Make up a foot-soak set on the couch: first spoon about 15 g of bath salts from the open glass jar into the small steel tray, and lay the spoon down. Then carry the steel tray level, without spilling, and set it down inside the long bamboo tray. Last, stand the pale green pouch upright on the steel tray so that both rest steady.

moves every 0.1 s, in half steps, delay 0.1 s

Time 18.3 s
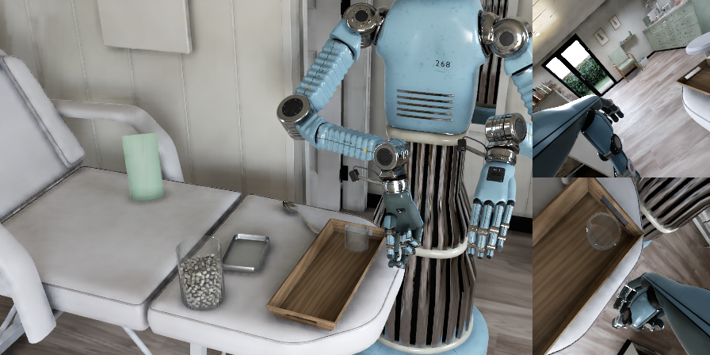C527 R563738597472546415539586534017t516572626i526606627m507606627r491563572l480561563e512676670 L605708572500600500539500592108t516477626i525345627m506345627r489344622l472344603e676695646

R501468504t500498502i500504500m500505500
R500440510t500494502i500506500m500506500
R496430519503502501500t500493501
R490434531508504497500
R470440555517510493500t500500499
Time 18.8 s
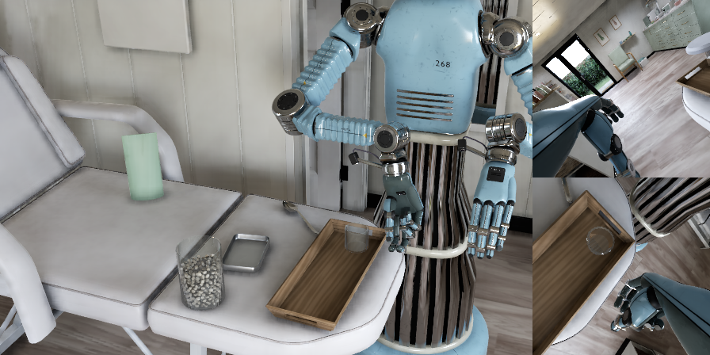C527 R563726600472547416539585535029t516566628i526612627m507612627r491563572l480561563e509672669 L605708572500600500539500592108t516477626i525345627m507345627r489344622l472344603e676695646

R449448581526514492500t500500498e453478537
R438456593530516491500t500502498
R436464597531516489500
R434476598533516487500
R433486600534518486500
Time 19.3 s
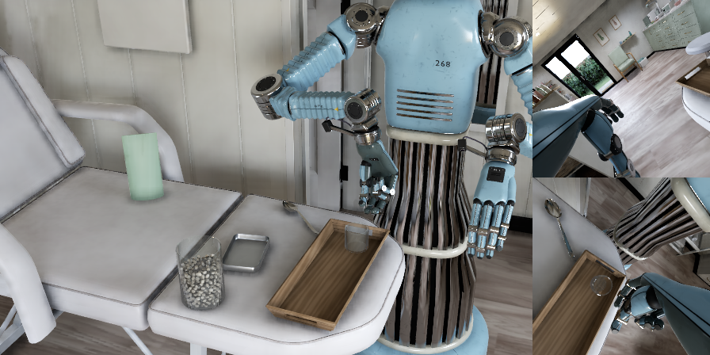C527 R548714624469568434552571548030t516565627i526612627m507612627r491563572l480561563e495665681 L605708572500600500539500592108t516477626i525345627m507345627r489344622l472344603e676695646

R433496600533518485500
R433504600533516485500
R433514600532516483500
R434524598529518482500
R436534597529516482500
